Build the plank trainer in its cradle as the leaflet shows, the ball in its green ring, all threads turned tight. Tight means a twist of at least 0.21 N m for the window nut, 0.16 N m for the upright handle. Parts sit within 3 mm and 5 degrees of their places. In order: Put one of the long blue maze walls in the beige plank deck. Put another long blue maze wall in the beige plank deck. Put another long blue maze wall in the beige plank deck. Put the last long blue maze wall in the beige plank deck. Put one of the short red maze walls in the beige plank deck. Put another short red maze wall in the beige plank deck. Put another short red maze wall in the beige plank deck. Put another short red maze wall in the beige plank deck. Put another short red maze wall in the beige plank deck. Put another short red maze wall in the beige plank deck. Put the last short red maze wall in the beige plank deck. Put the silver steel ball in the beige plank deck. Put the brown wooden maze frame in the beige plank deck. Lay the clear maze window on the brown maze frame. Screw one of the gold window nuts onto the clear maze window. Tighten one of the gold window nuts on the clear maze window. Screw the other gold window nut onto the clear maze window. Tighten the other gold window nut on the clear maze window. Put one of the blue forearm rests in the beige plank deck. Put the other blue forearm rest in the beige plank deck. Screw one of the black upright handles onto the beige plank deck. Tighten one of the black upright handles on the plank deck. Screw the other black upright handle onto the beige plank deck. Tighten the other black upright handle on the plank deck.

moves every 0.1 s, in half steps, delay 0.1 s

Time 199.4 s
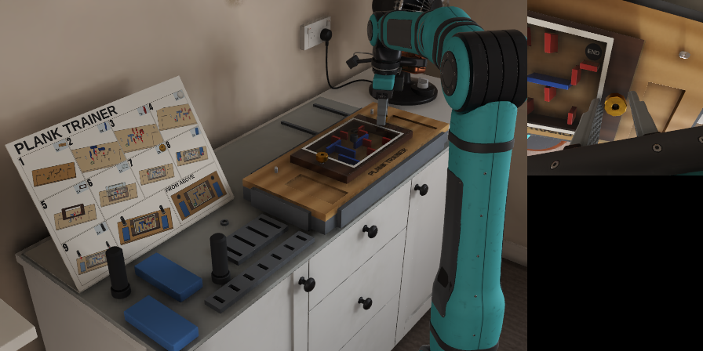C530 R572679615500600500505500600035

R500498498500368502500
R501498498499368502500
R499498497500370500500
R500496497502370501500
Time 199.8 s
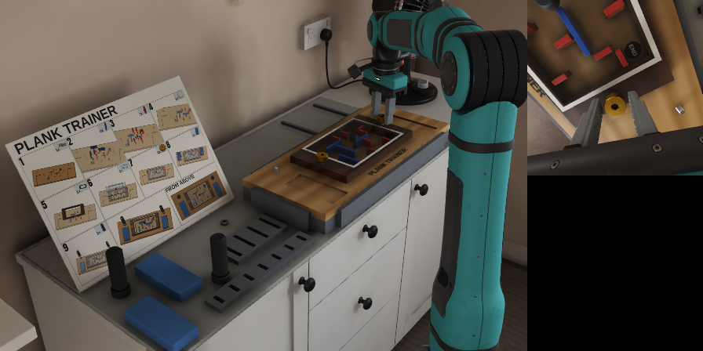C530 R572679615500600499438501578035

R499496496501370502500
R501498497501370502500
R499498498500370500500
R500498498500370500500
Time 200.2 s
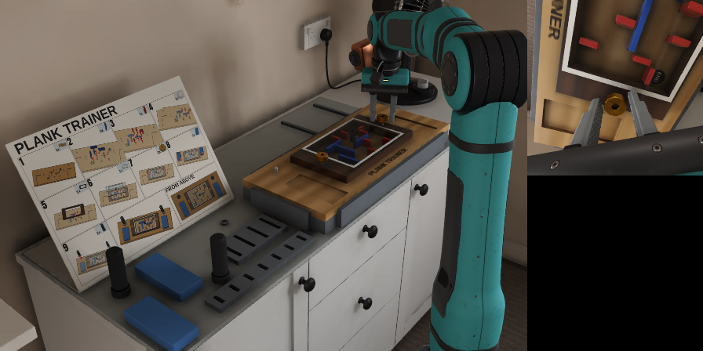C530 R572679615500600500400500508035

R498498498500368500500
R499498497499370502500
R498498499499370502500
R500498500500370500500
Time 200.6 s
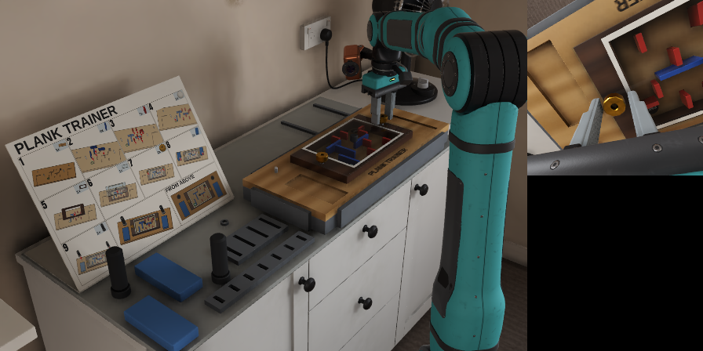C530 R572679615500600500434500425035

R502498499500368500500
R501496497500368500500
R499496496498370498500
R498498498500370498500
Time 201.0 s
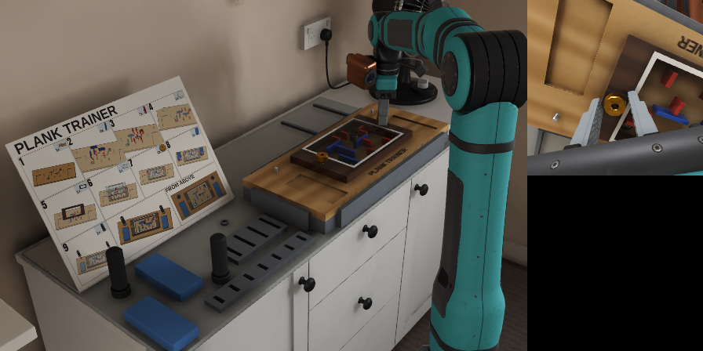C530 R572679615500600500500500400035

R498498498500370500500
R501498498500370500500
R500496497500370500500
R499498499499376499500
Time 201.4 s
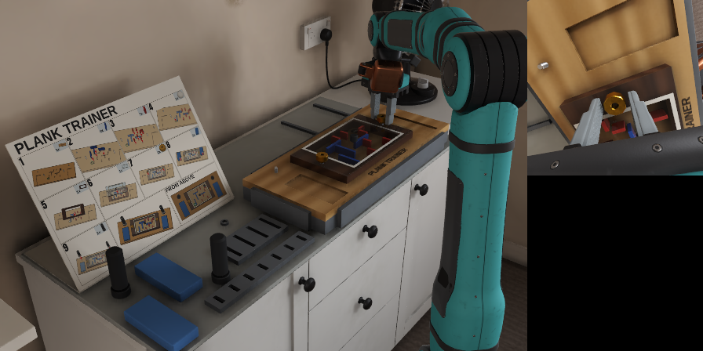C530 R572679615499600500573501431035

R499498498499414498500
hold
hold
hold
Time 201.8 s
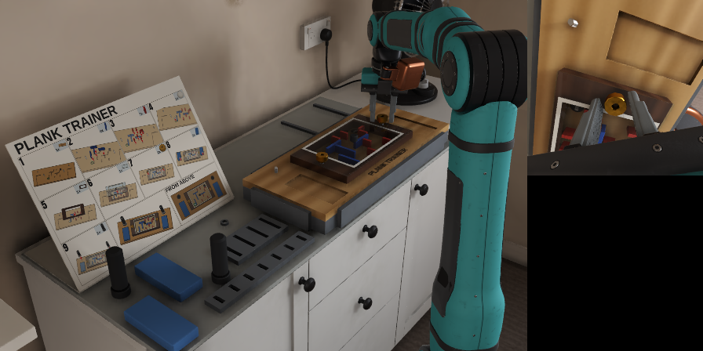C530 R572679615500600500599500483035

hold
R500496498500500500465
hold
hold
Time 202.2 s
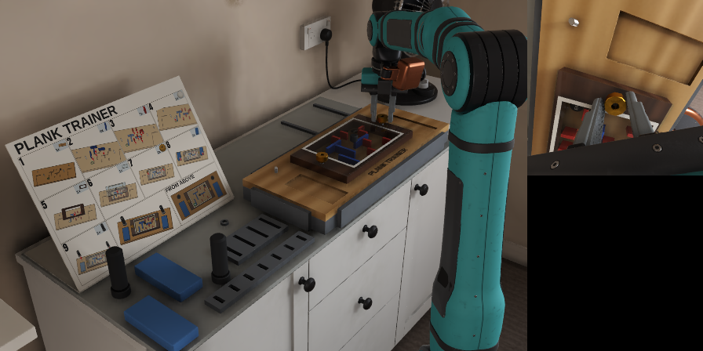C530 R572679615500600500599500483027

hold
R500498498502524500500
R500498498502568500500
R500498498502608500500
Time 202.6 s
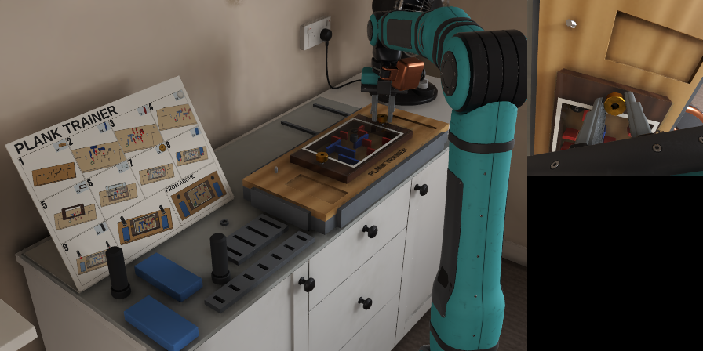C530 R572679615500600500597500475027

R499498498500626500500
R499498498501630502500
R500498497501630501500
R500498497502632501500
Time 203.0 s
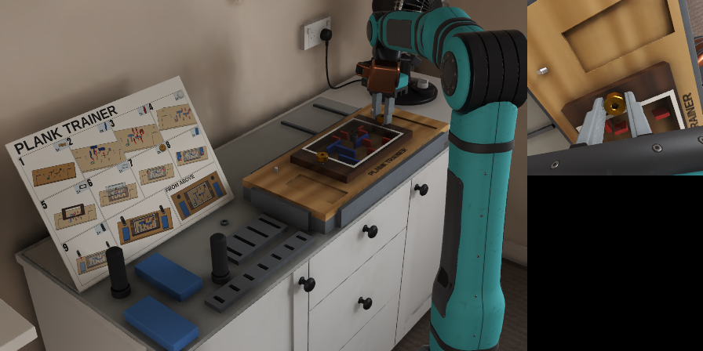C530 R572679615501600500552500414027

R499498497502632501500
R498498498500630500500
R500498498500630500500
R500498498502630500500
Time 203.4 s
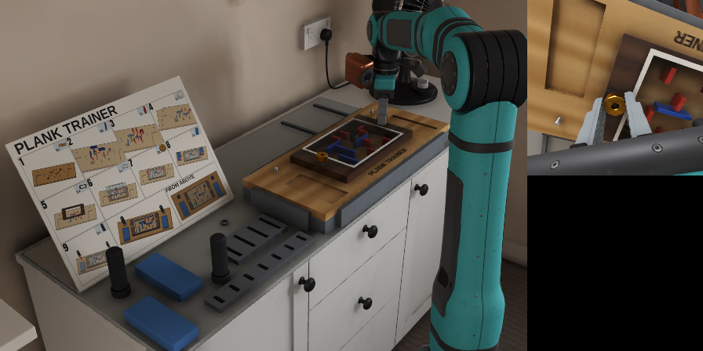C530 R572679615500600499473500404027

R499498498503632501500
R500498497503630500500
R500498497503630500500
R499498497500630500500
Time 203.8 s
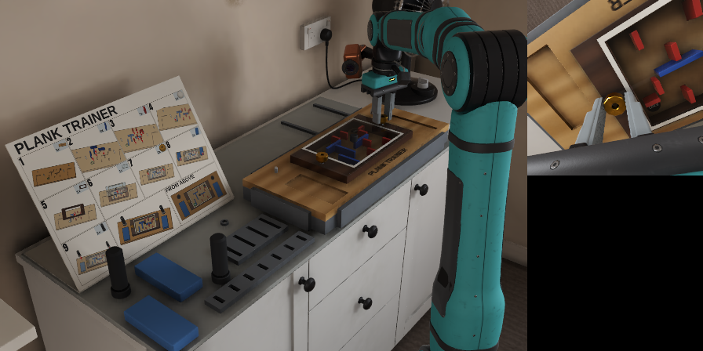C530 R572679615500600500411500455027

R499498497500632500500
R499498496500632500500
R500498496500630498500
R499498496499630498500
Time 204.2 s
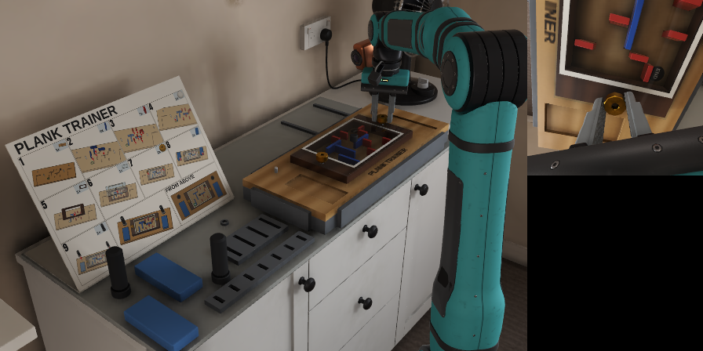C530 R572679615499600500406500535027

R498498496501630497500
R499498496500632497500
R500498497500630500500
R499498497500630500500
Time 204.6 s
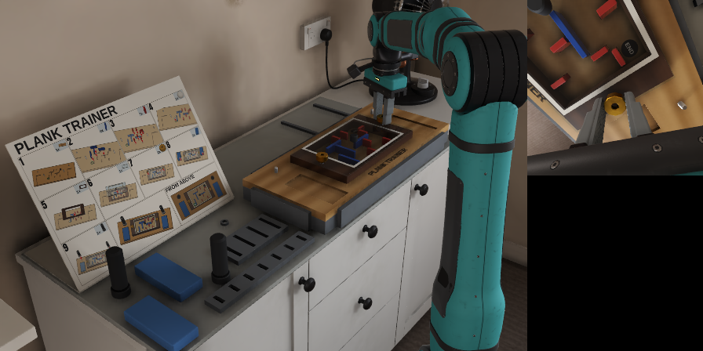C530 R572679615500600500462500592027

R499498498500630500500
R498498496498632498500
R497498496500632500500
R499498496500630500500
